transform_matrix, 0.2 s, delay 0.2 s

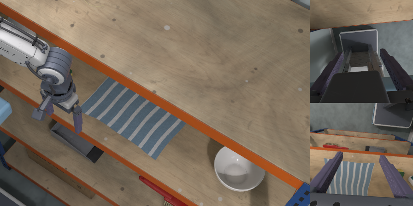R 386 -439 1257, 0 0 -100, 0 100 0, 80. L 436 -57 1172, 0 0 -100, 0 -100 0, 80. Camera -61 -917 2434, 46 23 -86, 55 -83 7
right matrix: -1.000 0.000 0.000 0.386 0.000 1.000 0.000 -0.439 0.000 0.000 -1.000 1.257; gripper: 0.080
left matrix: 1.000 -0.001 0.000 0.436 -0.001 -1.000 0.001 -0.057 0.000 -0.001 -1.000 1.172; gripper: 0.080

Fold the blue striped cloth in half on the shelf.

right matrix: -1.000 0.000 0.000 0.387 0.000 1.000 0.000 -0.440 0.000 0.000 -1.000 1.245
left matrix: 1.000 -0.001 0.000 0.437 -0.001 -1.000 0.001 -0.057 0.000 -0.001 -1.000 1.160
